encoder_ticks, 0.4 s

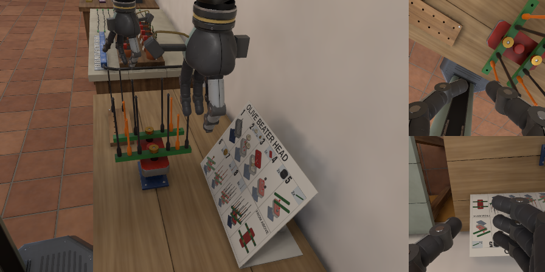R joints 135 52 -134 106 -77 24 46, 505 -357 477, -1 1 -100, 0 100 1, 34, tips 0 -26 145, 23 25 147, 0 26 147, -23 25 147. L joints 112 30 -115 124 -69 8 -64, 423 128 375, -1 1 -100, 43 -90 -2, 19, tips 0 19 145, 23 -100 131, 0 -18 147, -23 -99 132. Torso joints 928. Base. Camera 356 -762 746, 29 76 -59, 95 -30 8
3581,2638,523,3249,1176,2317,2573,34,0,-26,145,23,25,147,0,26,147,-23,25,147,3318,2393,735,3455,1265,2141,1318,19,0,19,145,23,-100,131,0,-18,147,-23,-99,132,928,0,0,2048

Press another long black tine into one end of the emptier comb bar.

3580,2638,522,3248,1177,2316,2573,34,0,-26,145,23,26,147,0,26,147,-23,24,147,3337,2548,643,3477,1252,2102,1166,19,0,20,145,23,-103,129,0,-18,147,-23,-103,128,928,0,0,2048
